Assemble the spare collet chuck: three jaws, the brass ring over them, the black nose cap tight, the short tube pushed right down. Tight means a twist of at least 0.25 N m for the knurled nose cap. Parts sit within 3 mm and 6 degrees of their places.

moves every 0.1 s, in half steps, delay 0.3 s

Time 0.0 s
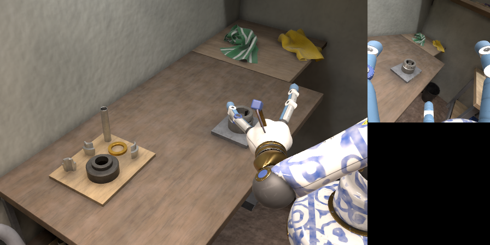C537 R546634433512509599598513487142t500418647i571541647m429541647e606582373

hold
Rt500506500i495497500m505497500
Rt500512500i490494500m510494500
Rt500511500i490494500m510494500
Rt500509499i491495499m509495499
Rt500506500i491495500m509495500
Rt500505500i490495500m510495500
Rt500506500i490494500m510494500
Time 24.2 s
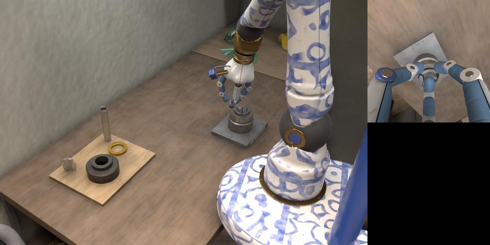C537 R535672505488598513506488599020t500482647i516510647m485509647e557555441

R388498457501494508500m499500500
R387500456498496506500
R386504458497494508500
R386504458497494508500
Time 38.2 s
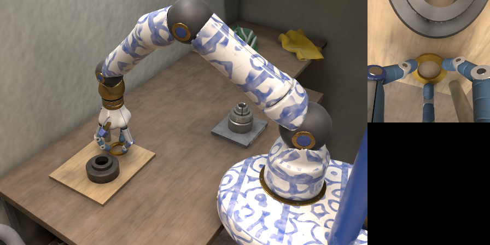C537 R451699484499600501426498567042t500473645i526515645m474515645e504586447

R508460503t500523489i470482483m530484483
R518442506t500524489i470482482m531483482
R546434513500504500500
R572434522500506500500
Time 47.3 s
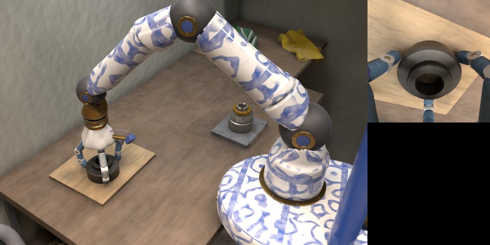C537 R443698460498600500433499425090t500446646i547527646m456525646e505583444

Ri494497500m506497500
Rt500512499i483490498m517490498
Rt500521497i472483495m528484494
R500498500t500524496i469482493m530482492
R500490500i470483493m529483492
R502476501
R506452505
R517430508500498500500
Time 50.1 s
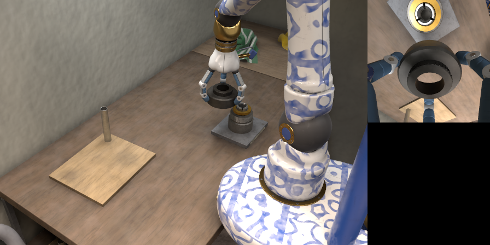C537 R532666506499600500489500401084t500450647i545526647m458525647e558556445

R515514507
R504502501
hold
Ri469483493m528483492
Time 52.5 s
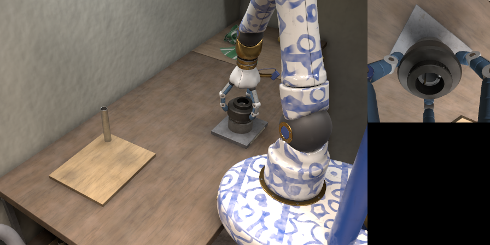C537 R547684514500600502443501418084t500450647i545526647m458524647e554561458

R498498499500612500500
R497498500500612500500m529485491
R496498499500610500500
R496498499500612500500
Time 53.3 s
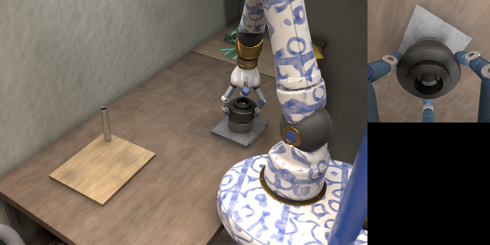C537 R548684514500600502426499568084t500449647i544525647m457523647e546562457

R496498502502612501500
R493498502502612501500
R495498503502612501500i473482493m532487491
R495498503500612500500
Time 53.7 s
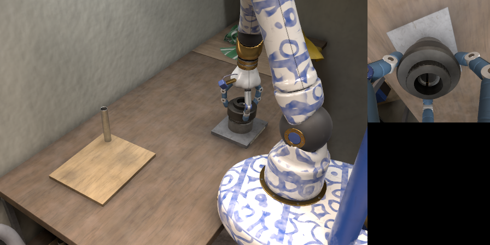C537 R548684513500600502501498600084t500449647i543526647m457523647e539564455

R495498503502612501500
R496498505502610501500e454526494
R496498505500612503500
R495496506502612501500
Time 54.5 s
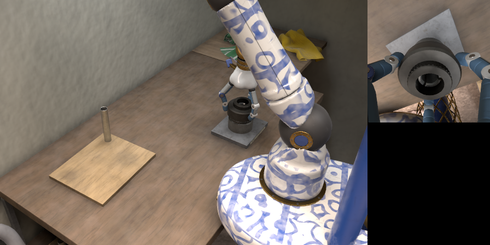C537 R547684513500600502599500486084t500451647i544527647m457525647e521572452

R501496506502612501500
R501496506503610502500
R501496506503610502500t500521495i470480492m529481491
R500496503500610503500
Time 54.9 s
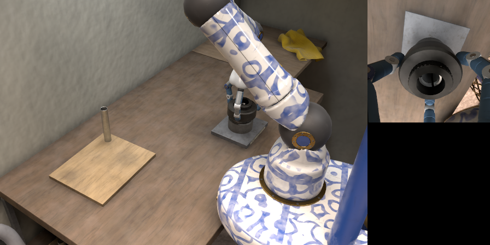C537 R547684513500600501555501416084t500452647i545527647m458527647e511580452

R500496503500594503500e472538503
R500496503502572501500i468483493m527482492
R500496503502540501500
hold
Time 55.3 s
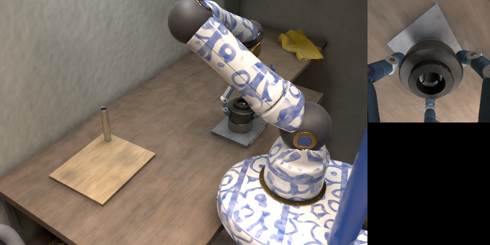C537 R547684513500600501475501403084t500451647i547526647m460527646e504589451

hold
R499500502t500517497i475487496m520486495
Rt500506499i491495499m507495499
Rt500499500i501500500m499500500
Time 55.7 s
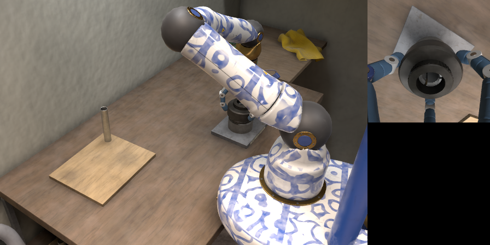C537 R547684513500600501444501417084t500451647i547526647m460526646e501593452

R499500502502494501500t500499500i501501500m499501500
R499500502503470500500t500498500i501501500m498501500
R502500501501442498500t500498500i501500500m498501500
R503500500501416498500t500494500i503501500m494503500
R501500498501396498500t500491500i507504500m490504500
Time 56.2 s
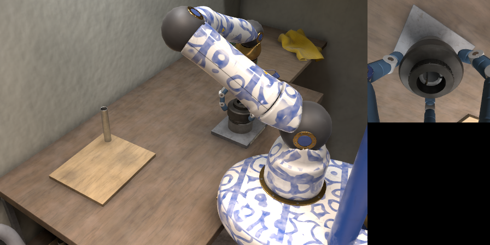C537 R547684514500600502448501415089t500449647i549528646m458527647e501593452

R501498498500388497500i506504500m491503500
R500500500500390497500i503502500
R500500500501388498500i499500500m498500500e537466501
R500500500500388500500i497499500
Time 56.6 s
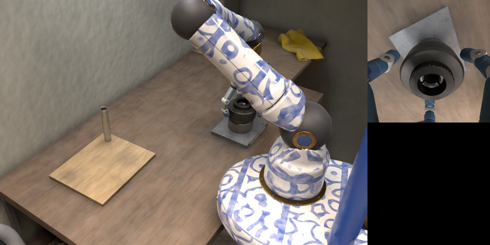C537 R547684514500600502512502401103t500442647i554531647m451530647e506586452

R498500499500388497500
R500498500501388498500i498499500
R501498498500388500500
R501500498498388499500
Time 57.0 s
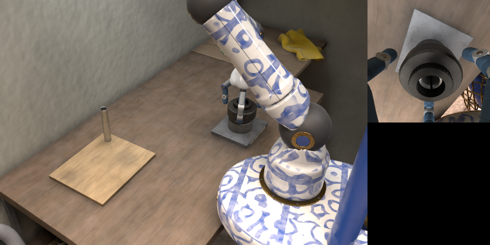C537 R547685514500600502582501443107t500439647i554531647m447531647e514578452

R500500500501388498500
R500500500501388498500
R500498500500390500500
R500500500498388499500e535484507
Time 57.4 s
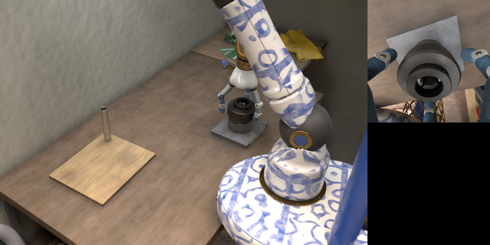C537 R547685514500600502597500526106t500439647i553531647m447531647e524570453

R500500500500388497500
R500500500500388500500
R501498498500388500500
R500500500500390500500
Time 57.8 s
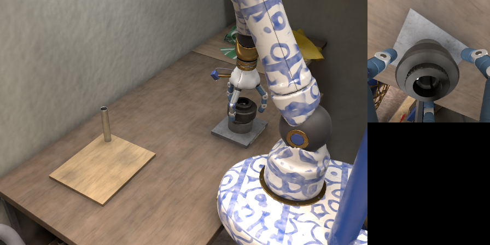C537 R547685514500600502545498589106t500439647i553531647m447531647e534566455

R498500499498388499500
R500500500500388500500
R500500500500390500500
R500498500501388498500
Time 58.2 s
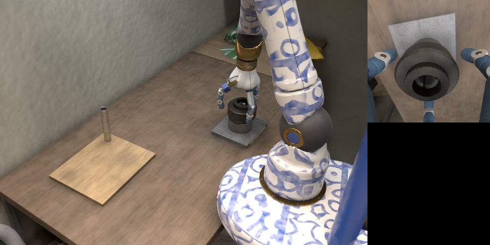C537 R547684514500600502462498593106t500439647i553531647m447531647e542563456

R500498500501388498500
R501500498498388499500e516498505
R500500500498390499500
R500500500500390500500
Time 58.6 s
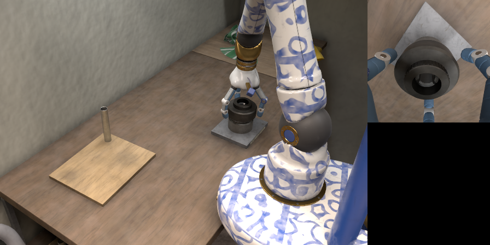C537 R547684514500600503405499532106t500439647i553531647m447531647e548562457

R500500500500388500500
R500500500500390500500
R500500500500388500500
R501500498500390500500
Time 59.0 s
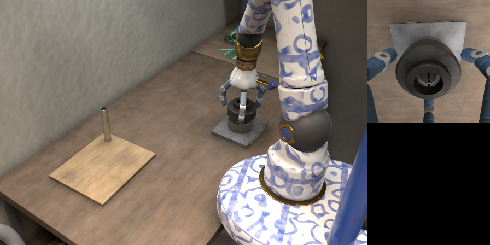C537 R547684514500600502413501451106t500439647i553531647m447531647e552561458

R501500498500406500500
R500500500500430500500
R500500500500462500500
R500498500500488500500
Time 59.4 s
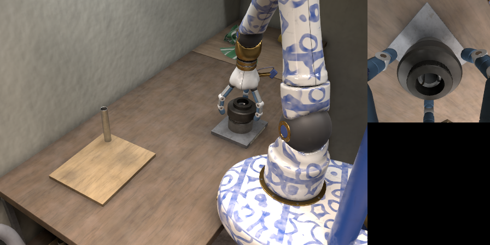C537 R547684514500600502478502403106t500439647i553531647m447531647e557561459

hold
hold
Rt500502500i497498500m502498500
R501500498t500504500i495497500m504497500
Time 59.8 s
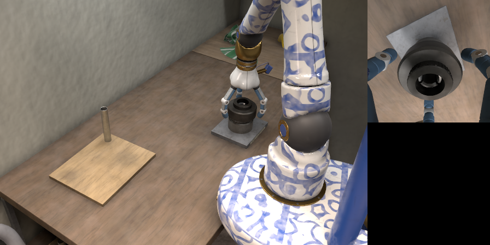C537 R547684514500600502503502400106t500439647i553531647m447531647e558561460

R501500498500502500500t500504500e510498500
Rt500503500i495497500m504498500e512498502
Rt500502500i495497500m504498500
Rt500502500m504498500
R500498500500502500500t500503500i499500500m504498500
Rt500503500m504498500
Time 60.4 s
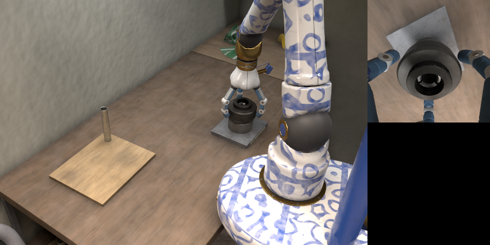C537 R547684513500600502501502400096t500443646i548528646m451528647e560561460

Rt500503500m504497500
R500500500500506500500t500504500m500499500
R500500500500530500500t500505500m499500500
R500500500500556500500t500504500i494497500m505497500
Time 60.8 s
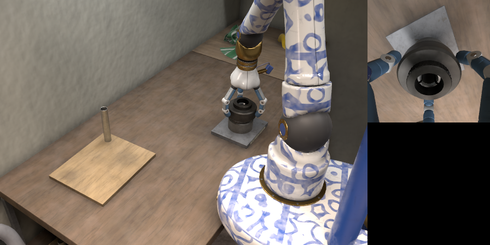C537 R547684513500600502501502400090t500446646i546527646m455526647e560561460

R500500500500584500500t500512499i483490498m518490497
R500500500500602500500t500521496i472484494m528484493
R500500500500610500500t500524496i469483493m530483492
R500500500500612500500
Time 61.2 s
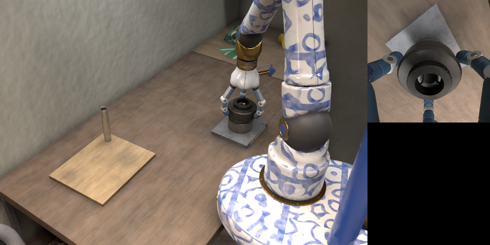C537 R547684514500600502478502402088t500449647i546527646m455526647e559561460

R500500500500610500500t500523496
R498500499502612501500
R498500499502612501500
R498498499499612502500
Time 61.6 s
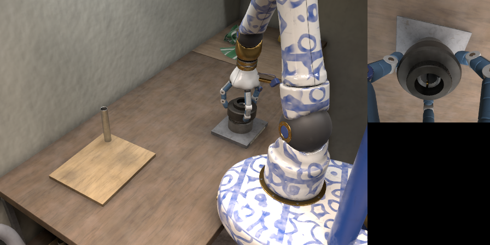C537 R547684514500600502414501448084t500450646i545525646m457524646e555561459

R498498499499610502500
R498500499502612501500
R498498499502610501500
R497498500500610500500
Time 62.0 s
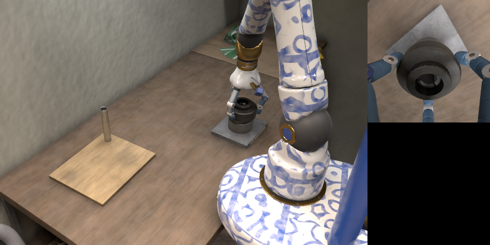C537 R548684514500600502405500530084t500450646i544525646m457524646e551561458

R497500500500612500500i471483493m531485492e468506492
R497498500502612501500
R497498500502610501500
R496498502502610501500
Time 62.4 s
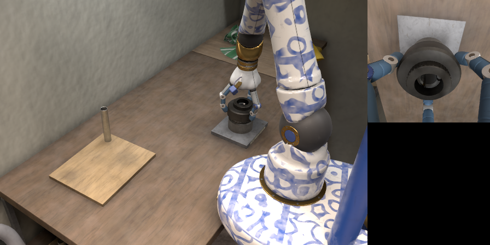C537 R548684513500600502459499591084t500450646i544525646m456524646e546562457

R496498502502612501500
R498498503502612501500
R498498503502612501500
R498498503502610501500e455518492
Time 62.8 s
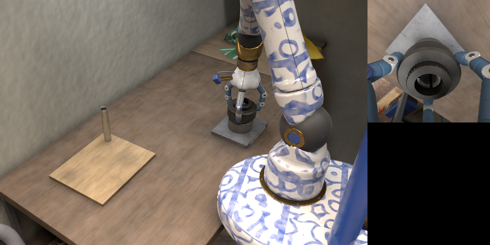C537 R548685513500600502541499591084t500450646i544526647m456524647e540564456

R498498503502612501500m532486492
R498498503502612501500
R499498504502612501500
R499498504500612500500
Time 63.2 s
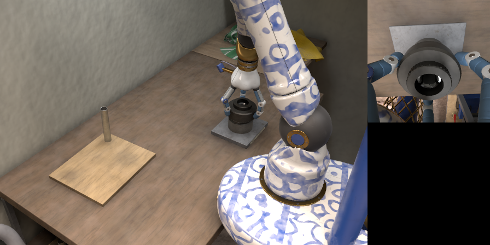C537 R548685513500600502596500529084t500450646i544526647m456524647e531567454

R499498504502610501500
R499498504502612501500
R502498504500614503500
R502498504500612503500e450544496
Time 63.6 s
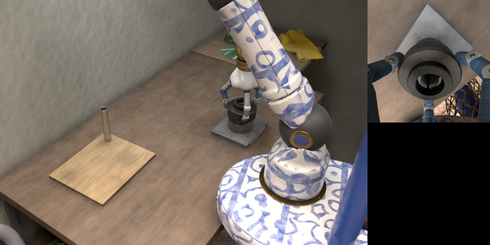C537 R547685513500600501585501447084t500451647i545526647m457525647e521572453

R500496503502612501500e445554495
R500496503502608501500
R500496503500592503500t500521496m529482492
R500496503500572503500
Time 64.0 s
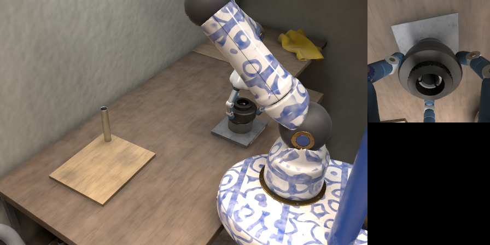C537 R547685513500600502517502401084t500452647i545526647m457526647e511580452

R500496503502540501500
hold
Ri468484493
R499496502
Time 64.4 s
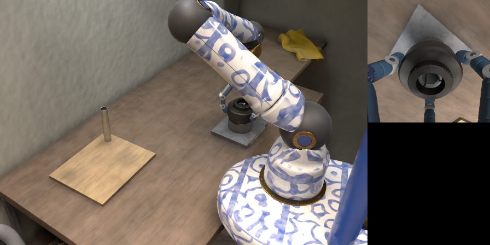C537 R547685513500600502449501414084t500452647i546526647m459526647e504589452

Rt500516497i475488496m522486495
Rt500505499i491496499m508495499
Rt500499500i501500500m500501500
Rt500499500i501500500m499501500
R500498500500492500500t500499500i501501500m498501500
R500500500500470500500t500498500i500501500m498501500
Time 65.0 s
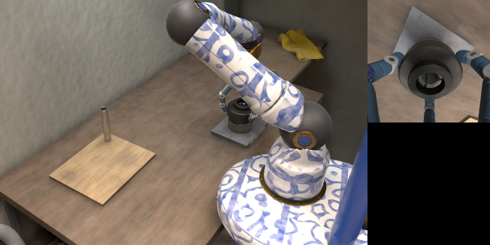C537 R547685513500600502444501417086t500450646i547526647m458526647e503589452

R500500500500442500500t500493500i503502500m494503500e514484501
R501500498501416498500t500489500i508505500m491504500
R501500498501398498500t500492500i507504500m492503500
R501500498500390497500i502502500
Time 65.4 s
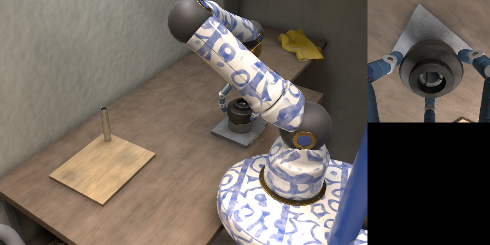C537 R547685514500600502458502409091t500448647i549528647m456528647e504588452

R500500500500390497500i498499500m498500500
R500498500501388498500
R501498498500388500500i498499500
R501500498498390499500
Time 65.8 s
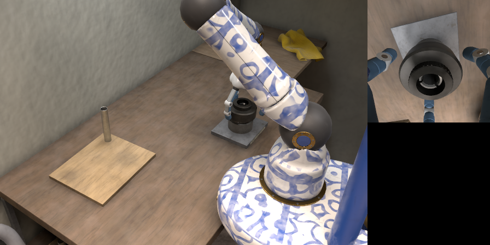C537 R547685513500600502534502406108t500439647i555532647m448531647e511581452

R500500500501388498500
R500500500501388498500
R501498498501390498500e539478505
R500500500498390499500
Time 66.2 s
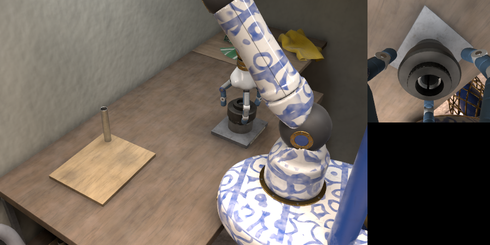C537 R547685513500600502593501463106t500439647i553531647m447531647e521573453

R498500499498390499500
R500500500500390500500
R501500498500388500500
R500500500500388500500
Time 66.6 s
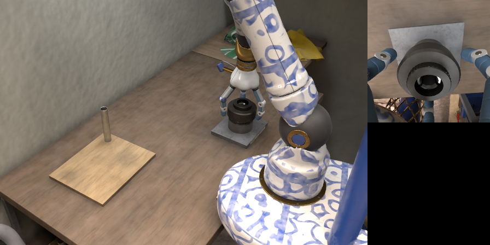C537 R547685513500600502589499545106t500439647i553531647m447531647e530567454

R500498500500390500500
R500498500501388498500
R500500500501390498500
R500500500498390499500
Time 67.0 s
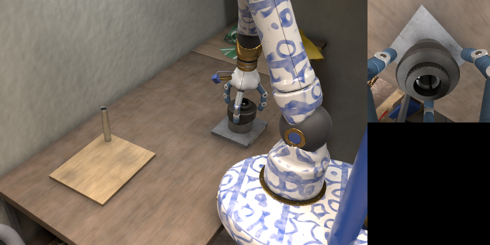C537 R547685514500600502525498597106t500439647i553531647m447531647e539564456

R501500498498390499500
R500500500500390500500
R500500500500388500500
R500500500500390500500
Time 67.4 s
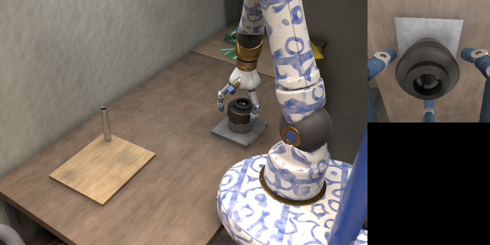C537 R547685514500600502445498583106t500439647i553531647m447531647e545562457

R500498500500390500500
R501498498501390498500
R500500500501388498500e512500502
R500500500498390499500
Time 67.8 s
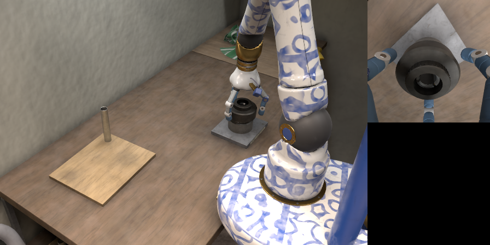C537 R547685514499600502401499514106t500439647i553531647m447531647e551561458

R498500499498388499500
R500500500500388500500
R500500500500394500500
R500500500500410500500
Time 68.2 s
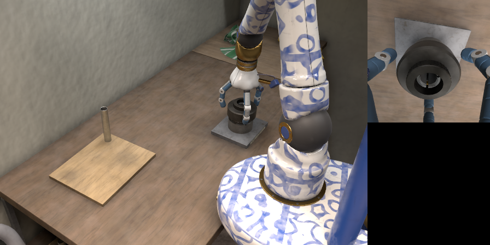C537 R547685513500600502424501435106t500439647i553531647m447531647e555561459

R500500500500430500500
R501500498500460500500
hold
hold
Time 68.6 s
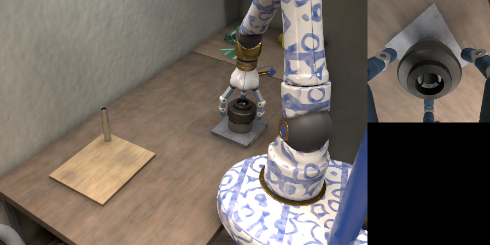C537 R547685514500600502488502401106t500439647i553531647m447531647e559561460

R499498502t500502500i498499500m501499500
Rt500504500i496498500m503498500
Rt500504500i496498500
Rt500503500i496498500m503498500
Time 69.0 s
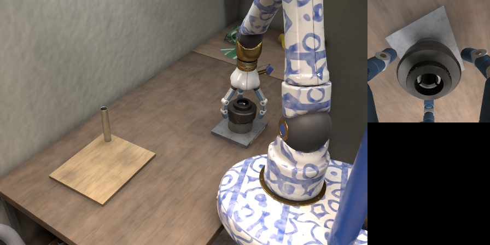C537 R547685513500600502499502400106t500439647i553531647m447531647e560561460

R500500500500502500500t500502500i496498500m503498500
Rt500502500i496497500m503498500
Rt500502500i496497500m504498500
Rt500503500i496497500m504498500
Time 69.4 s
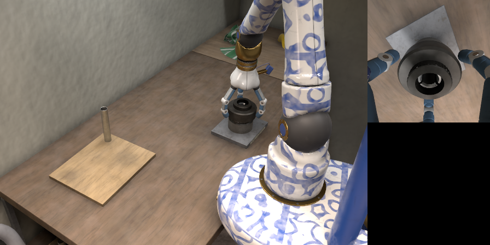C537 R547685514500600502499502400098t500443647i549528647m450529647e559561460

R500500500500502500500t500503500i500501500m504498500
R500500500500506500500t500503500i500501500m504498500
R500500500500528500500t500503500m500500499
R500500500500556500500t500505500m499500500
R500500500500584500500i494496500m506495500
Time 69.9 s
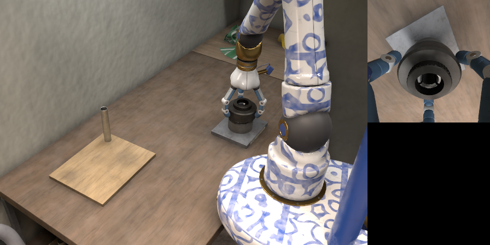C537 R547685514500600502497502400090t500447647i546526647m455526647e559561460

R500500500500602500500t500512499i481489498m517489498
R500500500500608500500t500521496i471483493m528484493
R500500500500610500500t500524495i469483492m529484492
R500498500500612500500
